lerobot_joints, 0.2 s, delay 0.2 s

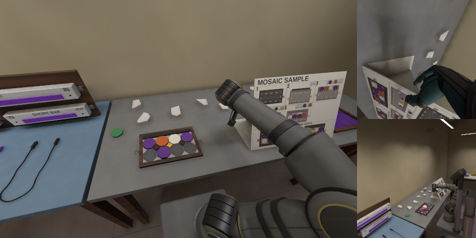R joints -49 -32 -47 117 -72 77 -16, 342 -231 991, -29 -85 -44, 87 -4 -50, 17, tips 13 19 105, 13 59 105, 5 37 63. Torso joints 369. Base. Head -12 44. Camera 19 141 1345, 71 -15 -69, -21 -98 0
{"j1.pos": -48.7, "j2.pos": -32.1, "j3.pos": -46.7, "j4.pos": 117.2, "j5.pos": -72.1, "j6.pos": 77.1, "j7.pos": -16.4, "grip.pos": 21, "thumb_x.pos": 13.0, "thumb_y.pos": 18.5, "thumb_z.pos": 104.6, "index_x.pos": 13.2, "index_y.pos": 59.3, "index_z.pos": 105.1, "middle_x.pos": 5.3, "middle_y.pos": 36.5, "middle_z.pos": 62.7, "t1.pos": 368.7, "forward.pos": 0.0, "left.pos": 0.0, "turn_left.pos": 0.0, "pan.pos": -12.1, "tilt.pos": 43.9}

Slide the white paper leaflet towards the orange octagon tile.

{"j1.pos": -48.0, "j2.pos": -32.9, "j3.pos": -48.7, "j4.pos": 116.7, "j5.pos": -73.2, "j6.pos": 75.4, "j7.pos": -18.4, "grip.pos": 10, "thumb_x.pos": 13.0, "thumb_y.pos": 24.5, "thumb_z.pos": 104.6, "index_x.pos": 13.2, "index_y.pos": 55.3, "index_z.pos": 105.1, "middle_x.pos": 5.3, "middle_y.pos": 36.4, "middle_z.pos": 63.1, "t1.pos": 368.9, "forward.pos": 0.0, "left.pos": 0.0, "turn_left.pos": 0.0, "pan.pos": -12.1, "tilt.pos": 43.9}
